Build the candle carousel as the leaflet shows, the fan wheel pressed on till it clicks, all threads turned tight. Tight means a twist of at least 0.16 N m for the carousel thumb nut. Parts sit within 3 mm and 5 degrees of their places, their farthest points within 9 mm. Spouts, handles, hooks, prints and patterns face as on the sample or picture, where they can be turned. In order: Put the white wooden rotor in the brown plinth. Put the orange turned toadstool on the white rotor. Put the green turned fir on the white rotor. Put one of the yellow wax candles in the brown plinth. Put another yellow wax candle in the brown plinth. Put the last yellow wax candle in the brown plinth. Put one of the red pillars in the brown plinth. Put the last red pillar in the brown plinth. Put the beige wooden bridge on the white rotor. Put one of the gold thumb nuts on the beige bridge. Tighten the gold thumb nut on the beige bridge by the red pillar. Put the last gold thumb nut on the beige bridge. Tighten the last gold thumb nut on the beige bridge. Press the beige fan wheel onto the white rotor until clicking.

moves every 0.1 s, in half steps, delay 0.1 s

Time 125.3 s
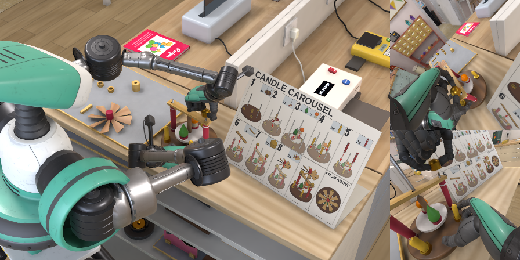C543 R491812566514566574598499482049t520503625i518592626m506544569r490541561l479540555e505738482 L505779571501600500565500424010t517471607i519437609m506455563r489457556l478458551e438723563

L502502503
Rm500500502r500500502
Rt495499500l500500501 L502502503
Rm500500502
Rl500500501
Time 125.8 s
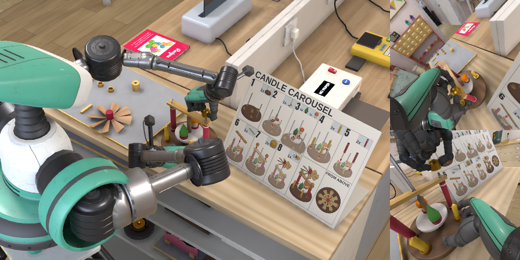C543 R491812566514566574598499482049t520504625i518592626m506544572r490541563l478540557e505738482 L505779571501600500565500424010t517471607i519437609m506455563r489457556l478458551e438723563

Rr500500501
Ri497500500 L500504500501500502500
L499508498
L499512498e501518502
L501516502e499522503
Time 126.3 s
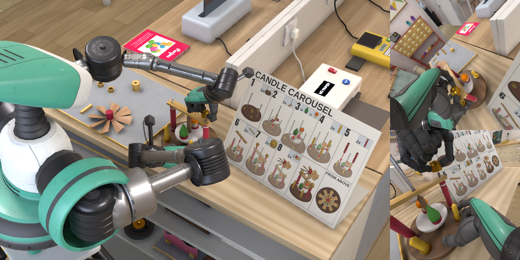C543 R491812566514566574598499482049t520504625i518592626m506544572r490541564l478539558e505738482 L505780570501600501565501424010t517471607i519437609m506455563r489457556l478458551e438724563

Rm500500501l501500501 L502518503e503520501
Ri497499500 L502518503
Rt495500500 L503518501
Ri497497500m500500499l500500499 L502516503
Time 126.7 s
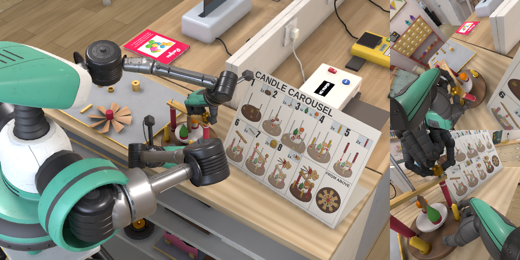C543 R491812566514565574598499482049t520504625i518592626m506544573r490541564l479539559e505738482 L505783570501600501565500424010t518471607i519437609m506455563r489457556l478458551e438727563

Rt495502500i497497500m500500498r500500499
Rt496504500i498495500m500500497r499500498l500500498
Rm500500497r499500497l500500498
Rm500500497r500500497l500500498
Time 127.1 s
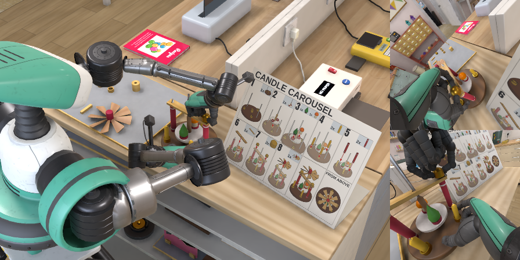C543 R491812566514566574598499482049t520504625i518591626m506544571r490541563l479539557e505738482 L505784571501600501565501424010t518471607i519437608m506455563r489457556l478458551e439727563

Rt495502500i497497500r500501498l500501498
R500514500t495501500i497498500 L501504502500514500500
R500520500t495500500m500500501r500500501l501500500 L500504504500556500500
R500524500i497499500m500500502l501499501 L500506507497594499500e448474571
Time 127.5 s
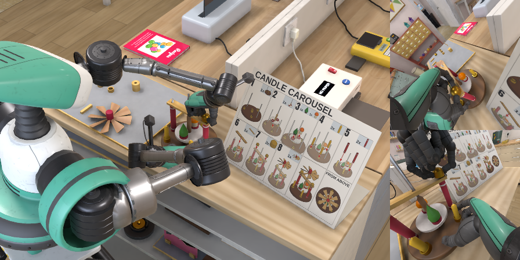C543 R491812566514565574598499482049t520503625i518591626m506544568r490541561l479540555e505738482 L505784571501600502553501415010t518471607i519437608m506455563r489457556l478458551e436726566

Rr500499502l500499502 L500506507497612499500
Rm500500502r500500502 L501506506498614501500e427468572
Rt494499500i496499500m500500502l500500502 L503506505500614500500
L503506505500614500500
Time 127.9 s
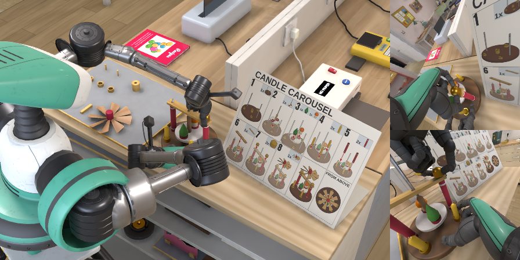C543 R490812566514565575598499482049t522504625i519592626m506544571r490541563l478539557e505738482 L505784572501600501479501402010t518471607i519437608m506455563r489457556l478458551e422720581

Rr500500501 L503506505498614501500e415490556
Rt493500500i496498500 L505506504499614503500t501490495
Rt493502500i496496500m500500499l500500499 L504506502498616501500
Rt494504500i497495500m500500498r500500498l500500498 L504506500499612498500e435510532
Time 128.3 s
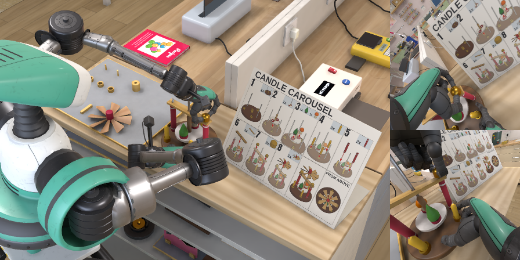C543 R491812566515565575598499482049t522503625i519591626m506544572r490541564l479539558e504738482 L506784572500600501416500446010t518471607i519437608m506455563r489457556l478458551e407720590

Rm500500497r500500497 L504506500499602498500
Rt493503500i496496500m500500497l501501498 L504506500498592501500e476508510
Rt493502500i496497500r500501498 L504506500498588501500
Rt493501500i496498500 L504506500498586501500
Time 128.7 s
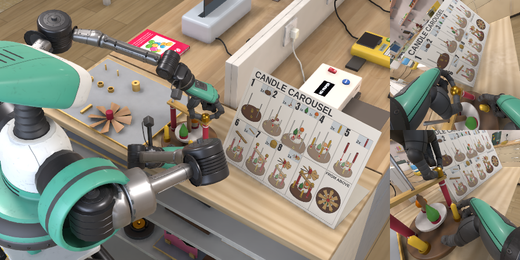C543 R490812566515565575598498482049t522503625i519591626m506544568r490541561l479540555e505738483 L506784572500600501400500509010t518471607i519437608m506455563r489457556l478458551e401722593

Ri496499500m500500501r500500501l500500501 L504504500500586500500e517564497
Rt493500500m500500502 L503506498498594501500
Rm500500503r500499502l500499502 L503506498498604501500
Ri496500500 L502506496498610501500
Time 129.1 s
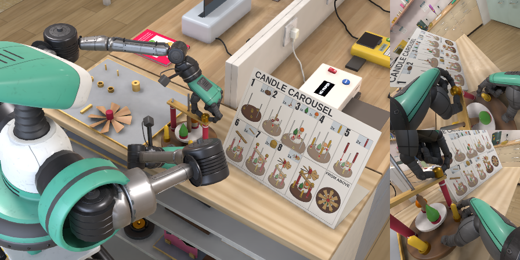C543 R490812566515565574598498482049t522503625i519591626m506544570r490541562l479540556e505738483 L507784572500600502425499567010t518471607i519437608m506455563r489457556l478458551e408733590

Rm500500502r500500502 L502506496498612501500
Rt493500500l500500501 L502506496498600501500
L501506497499584503500
Rm500500501 L501506497499572503500
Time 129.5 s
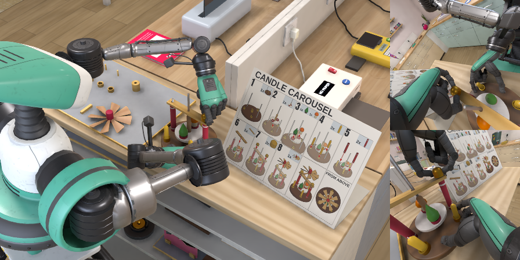C543 R490812566515565574598498482049t522503625i519591626m506544572r490541564l479539558e505738483 L507784571501600501478499598010t518471607i519437608m506455563r489457556l478458551e422736581

L501504497499552503500
Rt493501500i496499500 L501504497501526502500
Rm500500499 L500504500501508502500
Rt493502500r500500499l501500499
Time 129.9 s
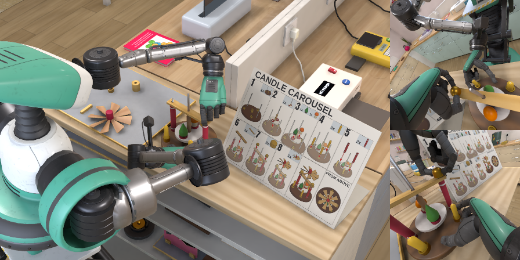C543 R490812566515565574598498482049t522503625i519590626m506544572r490541564l478539558e505738483 L507784571501600501508499600010t517471607i519437608m506455563r489457556l478458551e436734567

Ri496498500m500500498
Rr500500498 Lt502493497i501509496
Rl500500499 L501504502500496500500t501498499i500503499e491496513
Rm500500499 L501504502500490500500t500501500i500499500e484496524
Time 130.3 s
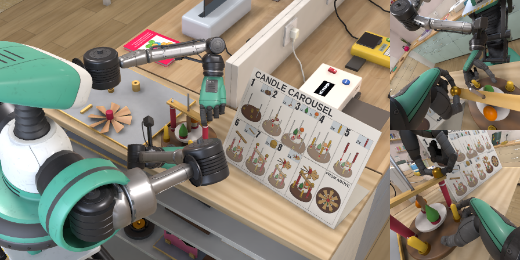C543 R490812566515565574598498482050t522502625i519590626m506544571r490541563l479539557e505738483 L507784571501600501507499600010t517472607i519437608m506455563r489457556l478458551e435733567

L501502502500482500500t500502500i500498500
Ri496499500 L501500502498470501500t499503500i500498500
L502500503498440501500t500503500i500497500
Rt493501500m500500501 L501502506500412500500t500506501i499493500m500501502r500501502l500501501
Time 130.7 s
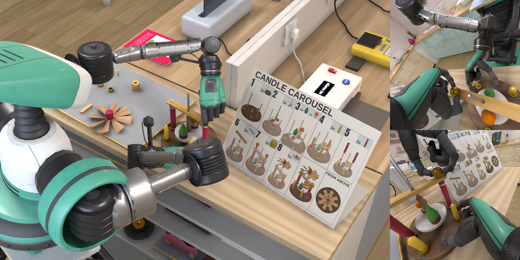C543 R490812566515565575598498482049t522503625i520590626m506544570r490541562l479539556e505738483 L507784571500600501485499599015t516475607i519435608m506455563r489457556l478458551e427734577

Rr500500501 L500500507500394500500t500505500m500501506r500502504l501502503e386496586
Rt493502500 L500500504499388498500t500502499i498496499r501503505l501502506
Ri496498499m500500499r499500500 L502500503497392499500t500499499m500500506r500501506l500501504
Rt493502500 L502500503496398498500t500498499m500500506l500500502e435460532
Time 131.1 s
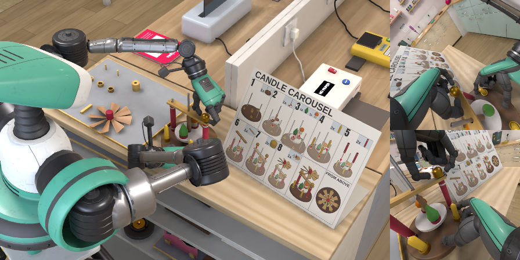C543 R490812566515565575598499482049t522503625i520591626m506544571r490541563l479539556e505738482 L506784572500600502423499564021t517478607i517429608m506456569r490460561l478460556e407732591

L502502503499404498500r500500504l500500502
Rt493501500i496498500 L501500502499410498500i500501500m500500503r500500502
Rt493501500i496499500m500500501 L501502502499412498500t500499500r500500502e489466502
Rt493500500r500500501l500500501 L502502503499410498500m500500501r500500502l501500501
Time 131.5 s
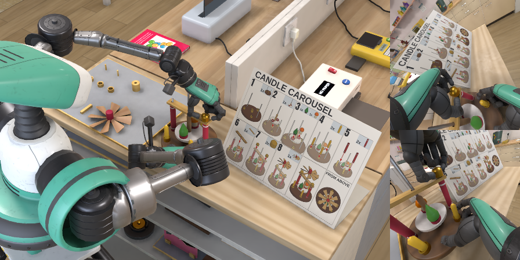C543 R491812566514565575598499482049t522503625i520591626m506544570r490540562l479539556e505738482 L506784572501600501400501506019t517477606i517430607m506456573r490460565l478460558e401723593

Ri495499500m500500502 L502502503500406500500l501500501
L502500503500400500500
Ri495500500r500500501l501500501 L502500503500394500500l500501501
Rt493499500m500500501 L501502502500390500500e569490464
